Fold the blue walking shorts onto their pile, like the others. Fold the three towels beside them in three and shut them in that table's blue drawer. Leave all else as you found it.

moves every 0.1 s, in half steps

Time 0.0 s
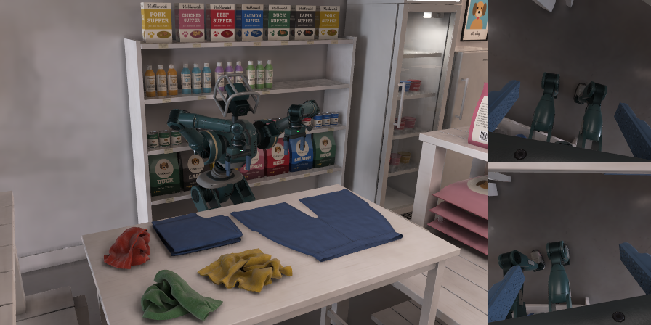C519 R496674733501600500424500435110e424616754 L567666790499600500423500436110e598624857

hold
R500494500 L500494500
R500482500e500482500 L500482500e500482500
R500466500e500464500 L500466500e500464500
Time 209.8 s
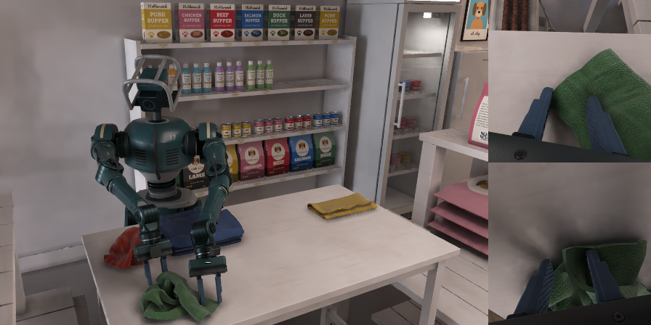C519 R435698544517593467589500545039e381635621 L478699521513579440402500478039e479640627

R500502500500500500495 L499506502500500500496
hold
L497506500
hold
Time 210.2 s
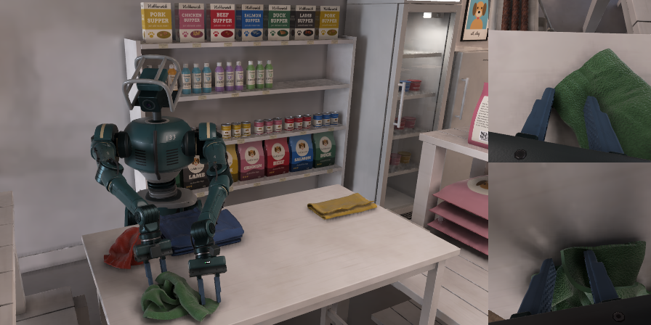C519 R435698544517593467589500545034e380635621 L477699521513578439402500478035e480640627

hold
R501502498500500500496 L500506500501500498496
hold
L499506502502500501497
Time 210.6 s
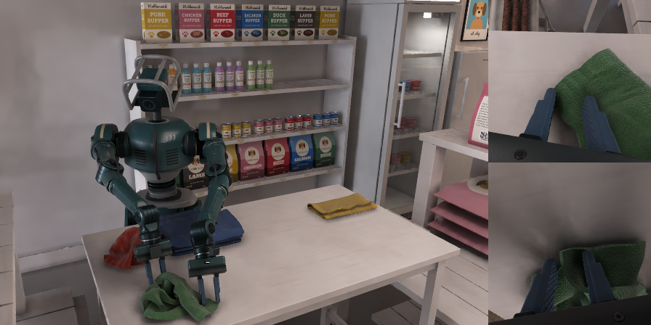C519 R435698544517593466589500545030e381635621 L477699521514578440402500478029e479640627

R502500501 L499506502502500501500
hold
hold
hold
R500500500500500500495 L499506502500500500497
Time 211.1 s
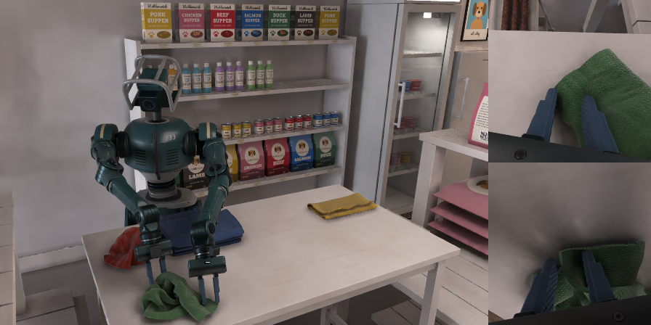C519 R435698544517593466589500545030e380635621 L477699521513579440402500478028e479640627

hold
hold
L500506500
R500502497500500500496 L500506500503500500496
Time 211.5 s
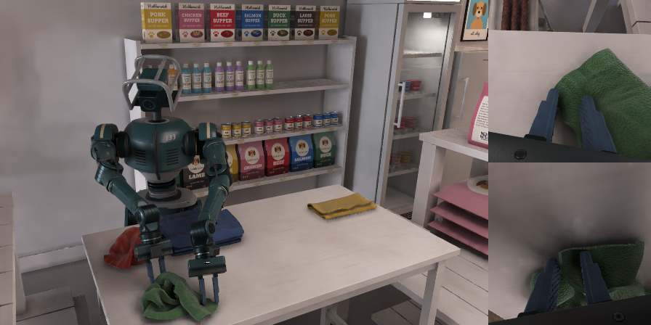C519 R435698544517593466589500545025e380634621 L477699521513578439402500478026e480640627

R501502498 L497506500
L497506500501500498497
R502500501 L499506502500500500490
hold
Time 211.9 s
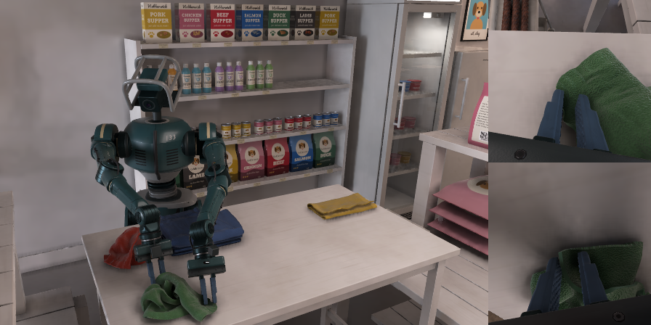C519 R435698544517593466589500545021e381635621 L477699521514578439402500478012e479640627

L502506501502500501509
hold
R500500500500500500496
L497506500501500498496
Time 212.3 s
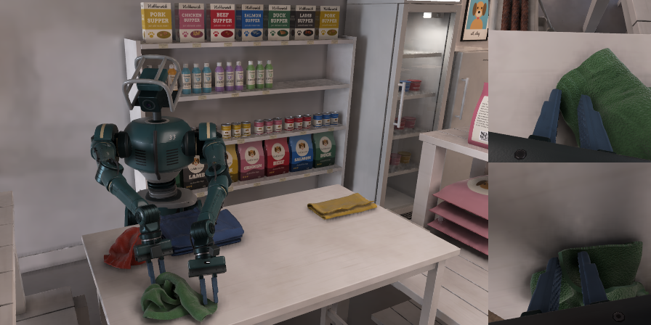C519 R435698544517593466589500545018e380634621 L477699521513579440402500478021e479640627

hold
hold
hold
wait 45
R501502498500500500495 L499506502502500501495
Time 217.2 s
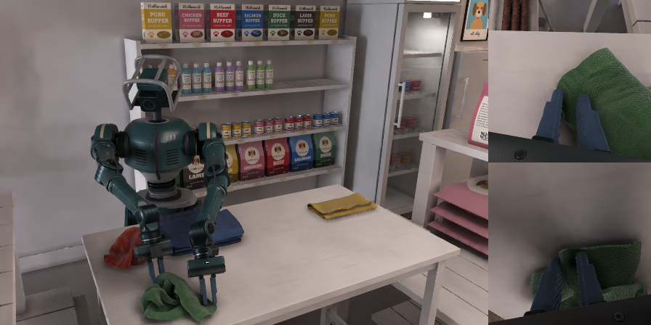C519 R435698544517593466589500545017e380634621 L477699521514579440402500478017e478640627

hold
hold
hold
R500500500500500500494 L499506502500500500494
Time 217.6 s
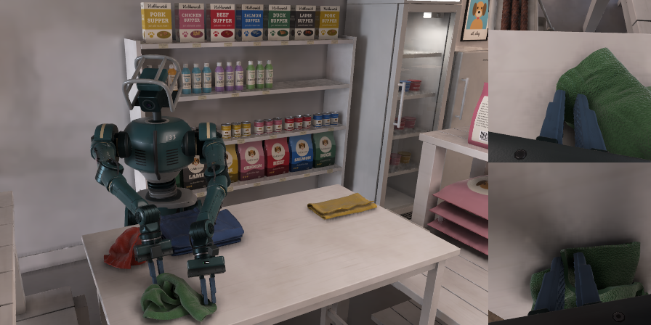C519 R435698544517593466589500545008e381635621 L476699521513579440402500478009e478641627

R500500500500500500494 L499506502500500500494
hold
hold
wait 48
R500496500 L500502503
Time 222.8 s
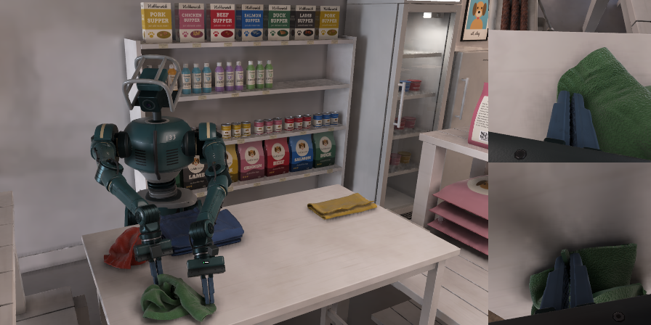C519 R435698544517593466589500545004e380634621 L476699521513578439402500478004e478640627

R497490500 L501496506
R496484502 L499486509500500500495
R495480504 L499478512500500500500
R495476504 L499474512
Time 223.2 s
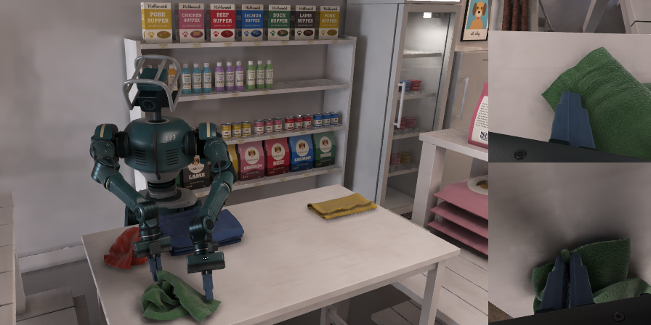C519 R435694545517593466589500545004e378632620 L476696523514579440402500478000e484637627

R495474504 L501474513
R496476502 L499474512
R496476502 L500474510
R496482502 L499480509
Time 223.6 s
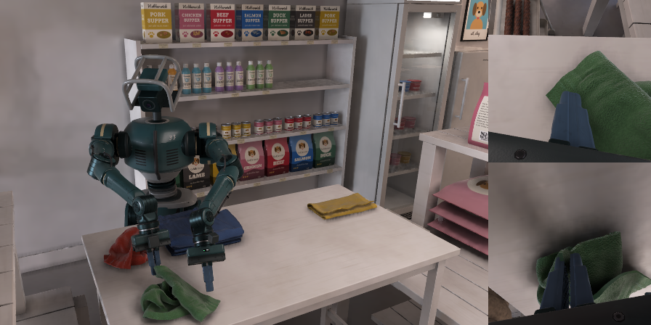C519 R434689545517593466589500545004e375628619 L476690525514579440402500478000e489632629

R497486500 L498486506
R499494502
L502498501
R500500500
hold
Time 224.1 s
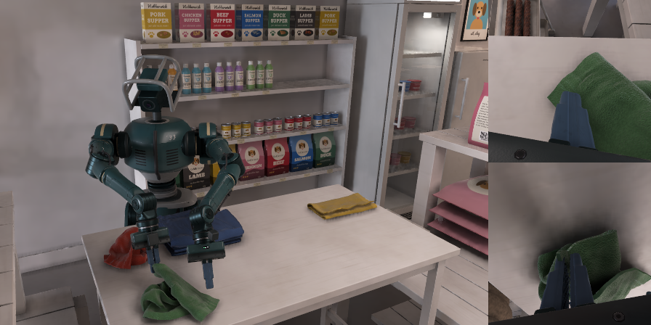C519 R433688545517593466589500545004e374626619 L476689526513579440402500478000e491630629

L500500500500500500510
L498500499502500501508
L494500498502500501516
L491502496
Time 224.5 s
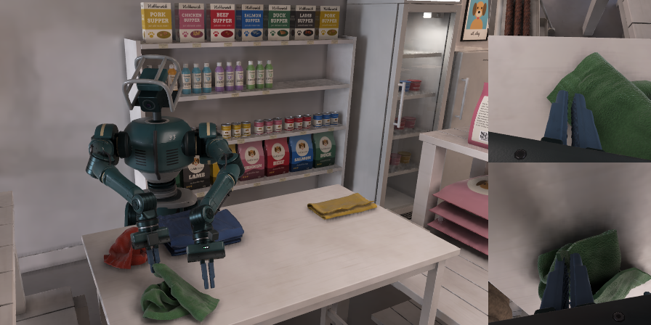C519 R434688545517593466589500545004e374626619 L476689526513579440402500478011e490630629

L489504495503500500523
L490504493
L489504492504500501524
L492506494
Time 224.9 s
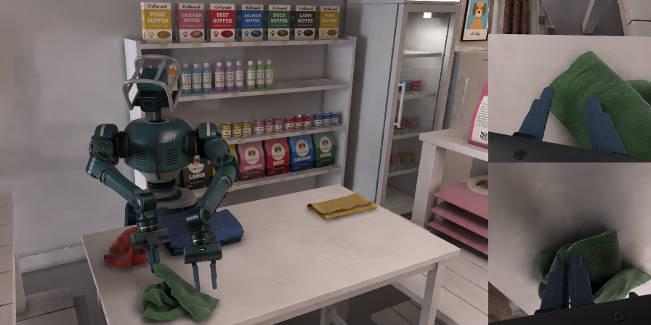C519 R433688545517593466589500545004e374626619 L474690524513580442402500478043e486632628

L492508494504500501519
L496510495
L498512496502500501500
L500518497
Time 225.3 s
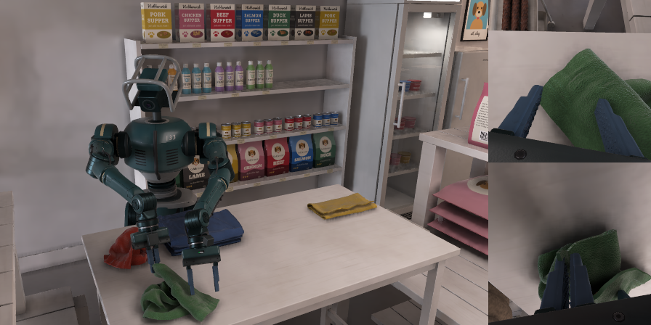C519 R433688545517593466589500545004e374626619 L473692523513582444402500478062e481634627

L501524496
L503528495
L503528495
L502522497
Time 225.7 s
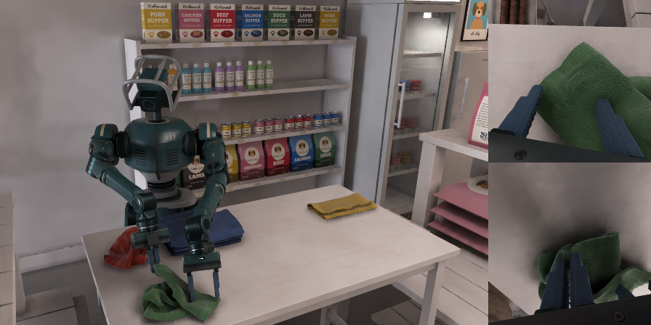C519 R434688545517593466589500545004e374626619 L473697522512582444402500478062e477639626

L501518498
hold
hold
hold
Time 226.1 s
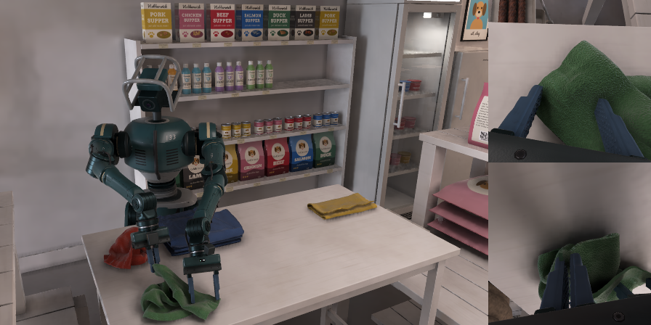C519 R433687545517592466589500545004e374626619 L473698522512581443402499478061e475640627

L502512501502502501500
L502510501501506506500
L502510501500508510500
L502508501499508512500
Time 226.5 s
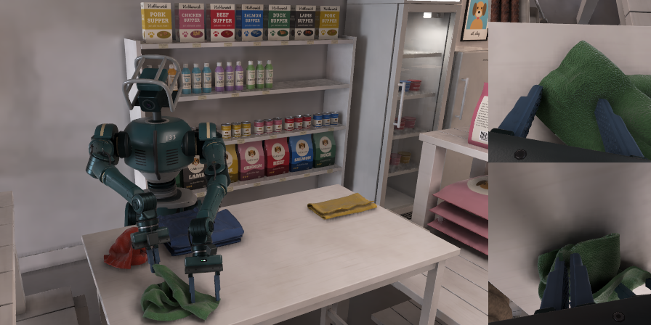C519 R433688545517593466589500545004e374626619 L473698522506581442402494482062e478640627

L502506501500508510500
L500506503499508509500
hold
hold
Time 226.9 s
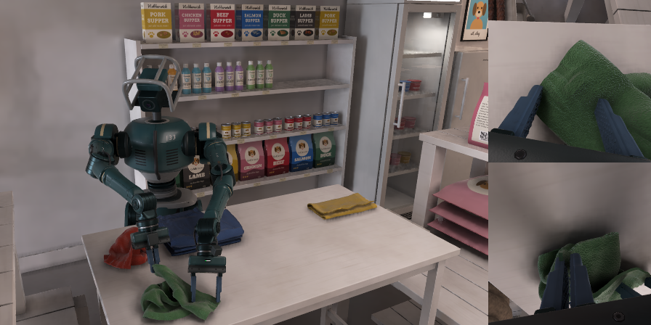C519 R433688545517593466589500545004e374626619 L473698522498581441402488487062e483640628

hold
L503506502503500500495
L503506502502500501490
L505506503
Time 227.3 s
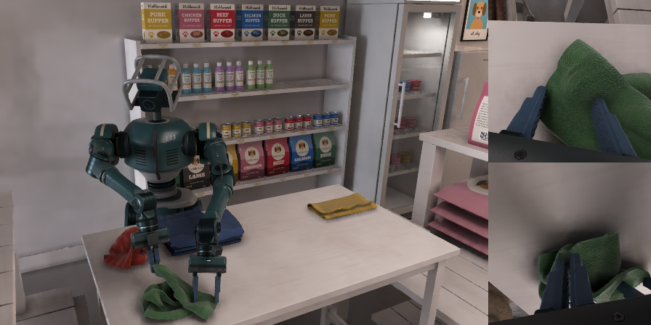C519 R433688545517593466589500545004e374626619 L473698522498581441402487487052e483640628

L506506502501500498493
L508508503501500498500
L505508503503500500494
L508508503
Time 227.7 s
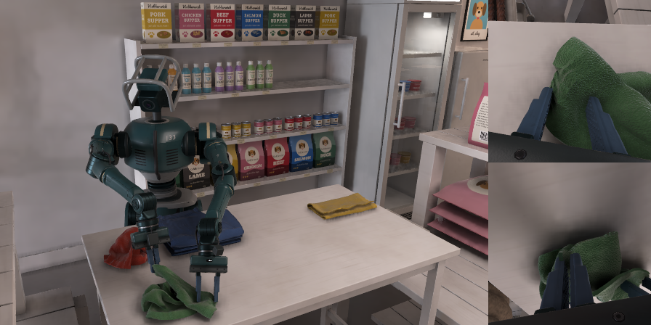C519 R433687545517593466589500545004e374626619 L474698522498581441402487487040e484640628

L506508502501500498494
L508508503
L509508504501500498494
hold
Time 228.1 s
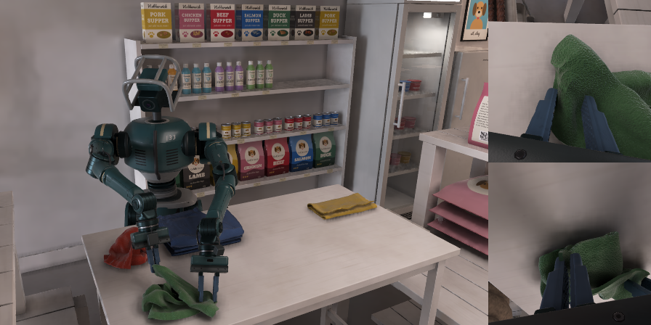C519 R433688545517593466589500545004e374626619 L475698522497580441402487487029e485640628

L510510503503498500494
hold
L509510504501500498493
L512510504
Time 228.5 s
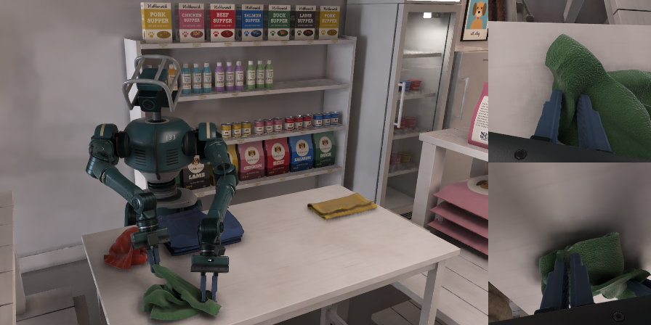C519 R433688545517593466589500545004e374626619 L475698523497580441402487487019e485640628

L514512505501500498493
L510512503
L510512503504498498493
L510512503504498498493
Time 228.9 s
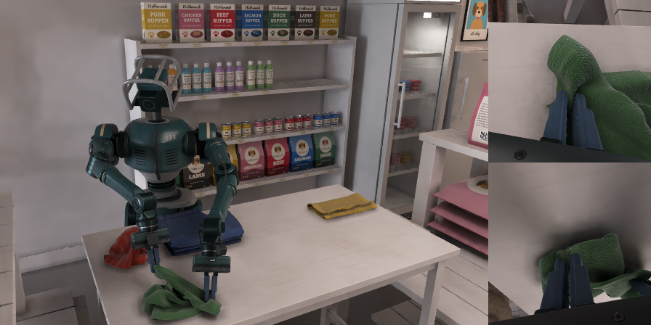C519 R434688545517592466589500545004e374626619 L476698523497581441402487487008e486640628

hold
hold
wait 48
R500498500502498501500 L507506505502498497500
R500492500502496501500 L507496507
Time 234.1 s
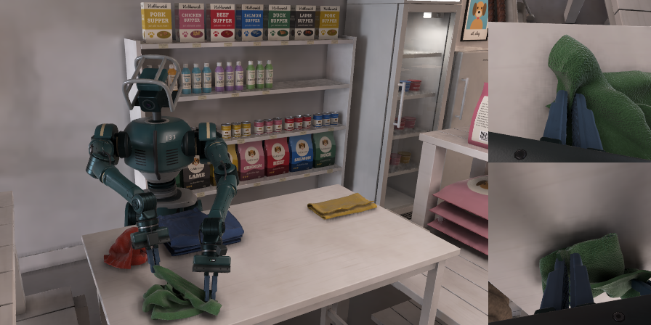C519 R433687545517593466589500546004e374626619 L476698523497581441402487487008e487640628

R499486502500494500500 L507484510501496496500
R498482503498490499500 L506472512501494496500
R498476503500488500500 L502462514499494494500
R498472503500486500500 L503456517499494494500
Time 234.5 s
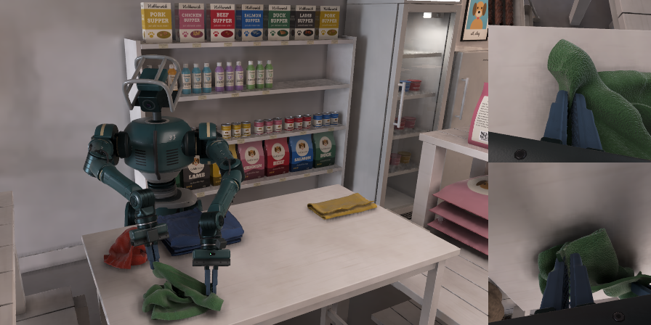C519 R433684546519593468586500551004e372624618 L477693525501581441402490484007e492635630

R498472503499486502500 L503456520501492496500
R497474505498484503500 L502456521500490497500
R498472503498482506500 L500456520500486497500
R499470502497480508500 L502456521501484496500
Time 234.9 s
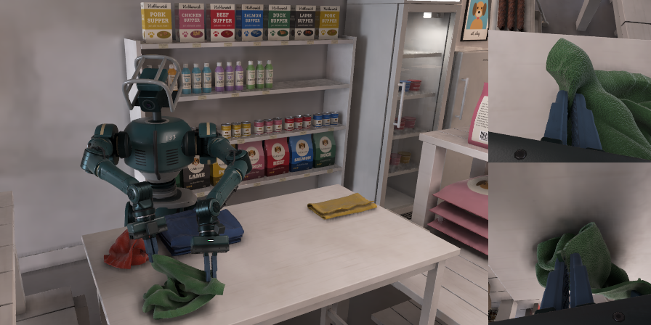C519 R433678547521593469579503561004e370621618 L477683530508580441403492477007e498627632

R500470503497480508500 L501456523502482497500
R499470504497480508500 L500458524502482497500
R499470504496480509500 L501458526502482497500
R501470506496478509500 L503458527502482497500e503464507
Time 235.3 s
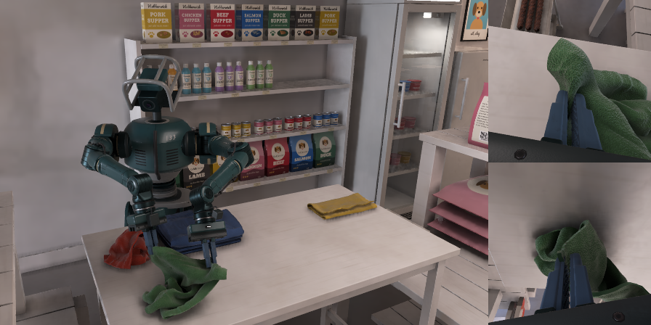C519 R432672547519593470569509572004e370618619 L477675535517581444407495465007e499620633

R501470506496478509500 L503460527501482498500e501460508
R499468504497480508500 L502460528501482496500e501466508
R500468503497480508500 L502460528501482496500e501470508
R500468503496480509500 L501462530502484497500
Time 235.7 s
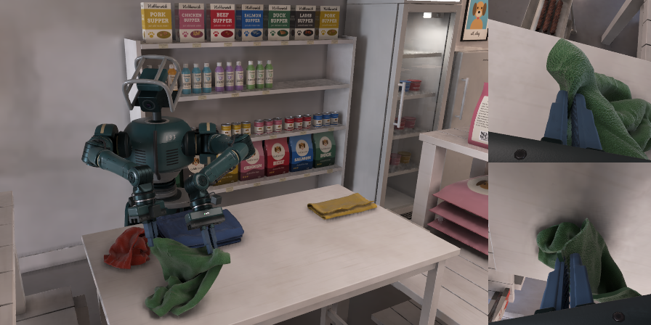C519 R433665548518594470557515581004e371615620 L478666541526581447412498453007e500612635

R502472504496482509500 L502466528501486498500
R502476504497484508500 L501470526501486498500
R502480501498488503500 L502478518501488498500
R500486500498492503500 L501486513501492498500
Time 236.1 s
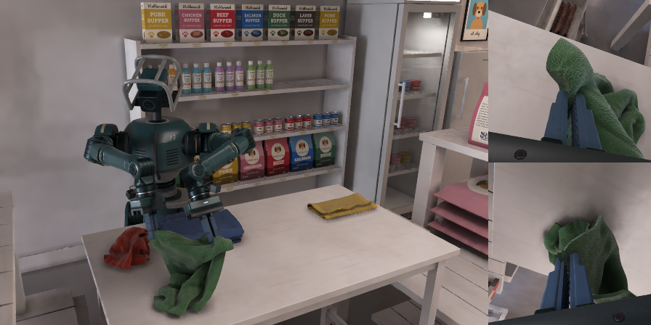C519 R433660549517594470546519587004e373613620 L479660546532581451417499444007e500608636

R498494499 L500492507
R500498500
hold
hold
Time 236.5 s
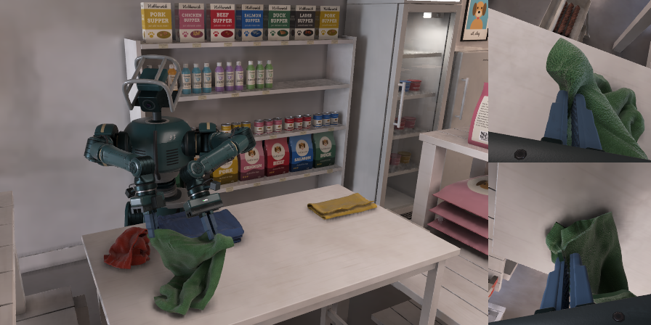C519 R433659549516594470544520587004e373612621 L479659547533581451418500443007e500607637

hold
hold
hold
hold
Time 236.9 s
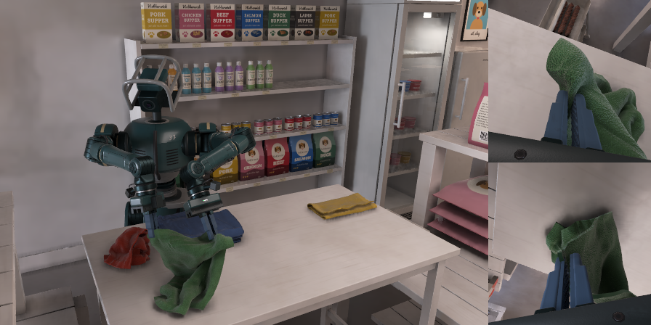C519 R433659549516594470544520587004e373612621 L479659547533581451418500443007e500607637

hold
hold
hold
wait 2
R499490502499496502500 L499490504500498503500
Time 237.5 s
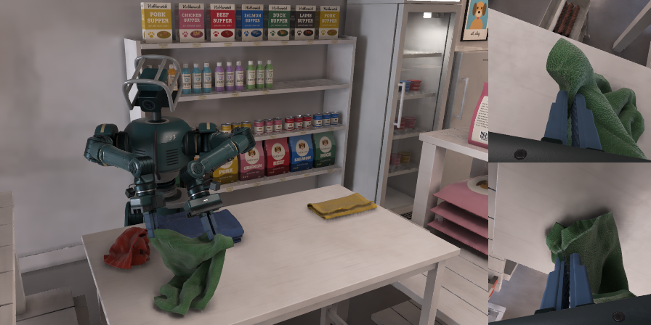C519 R433659549516594470544520587004e373612621 L479659547533581451418500443007e500607637

R498478503495494504500 L500478510499498504500
R495462507490492507500 L500462517497498508500
R494452508487490508500 L499452522497496510500
R494440508485486511500 L497440525497496515500
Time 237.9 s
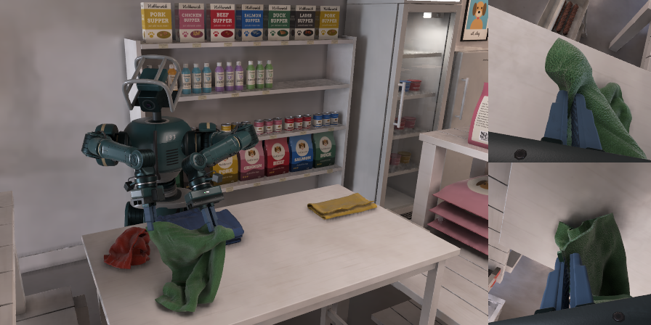C519 R432652550514593465538527588004e370607621 L479652550530582451419495442007e503604639

R491432509482484512500 L496434527496496517500
R492428511482484512500 L496430527496496517500
R493428513482484512500 L497428525496494517500
R492430511483484513500 L497428522496494517500
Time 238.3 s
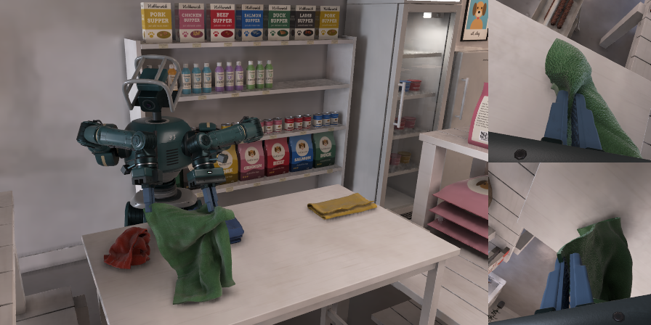C519 R431637552511588455525542587004e366598624 L478637556521583449422483440007e508599645

R493428513486482512500 L497428522497496515500
R493426513487482511500e490458520 L498426520497498515500
R492426514489482509500e489460522 L496426519495498514500
R492428514489482509500 L497428518495498514500
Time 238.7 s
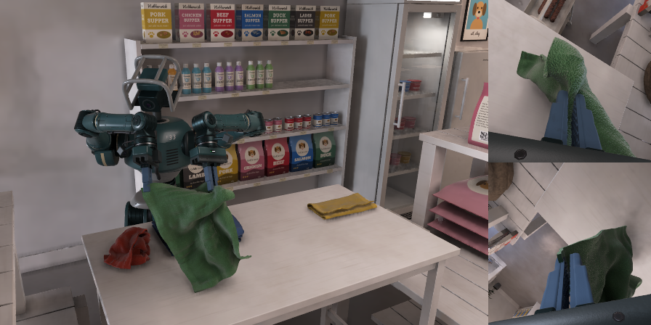C519 R429622555510585448510552585004e364590628 L477622560513584447425474439007e511594649

R492428514490482507500 L496428517495498514500
R492432511491484509500 L498432513495498514500
R493442513493488507500 L497442510497498510500
R496456509494490505500 L500456507497498508500
